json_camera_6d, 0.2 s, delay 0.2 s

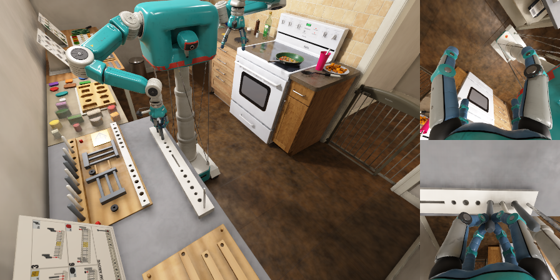R -256 -73 996, -4 73 68, 23 -66 72, 10, tips 0 -12 121, 12 0 121, 0 12 121, -12 0 121. L 123 -489 979, -3 72 69, -84 36 -41, 126, tips 0 73 123, 73 0 123, 0 -73 123, -73 0 123. Base. Camera 764, 3 -72 -69
{"right": {"position": [-0.256, -0.073, 0.996], "rotation": [-0.973, -0.183, 0.140, 0.227, -0.656, 0.720], "gripper": 0.010, "thumb": [0.000, -0.012, 0.121], "index": [0.012, 0.000, 0.121], "middle": [0.000, 0.012, 0.121], "ring": [-0.012, 0.000, 0.121]}, "left": {"position": [0.123, -0.489, 0.979], "rotation": [0.543, 0.590, -0.597, -0.839, 0.360, -0.408], "gripper": 0.126, "thumb": [0.000, 0.073, 0.123], "index": [0.073, 0.000, 0.123], "middle": [0.000, -0.073, 0.123], "ring": [-0.073, 0.000, 0.123]}, "base": [0.000, 0.000, 0.000]}

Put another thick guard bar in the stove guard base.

{"right": {"position": [-0.257, -0.071, 0.999], "rotation": [-0.973, -0.183, 0.141, 0.227, -0.655, 0.721], "gripper": 0.000, "thumb": [0.000, 0.000, 0.115], "index": [-0.006, -0.001, 0.110], "middle": [0.000, -0.005, 0.111], "ring": [0.005, 0.000, 0.111]}, "left": {"position": [0.123, -0.489, 0.979], "rotation": [0.543, 0.591, -0.597, -0.839, 0.360, -0.407], "gripper": 0.126, "thumb": [0.000, 0.073, 0.123], "index": [0.073, 0.000, 0.123], "middle": [0.000, -0.073, 0.123], "ring": [-0.073, 0.000, 0.123]}, "base": [0.000, 0.000, 0.000]}
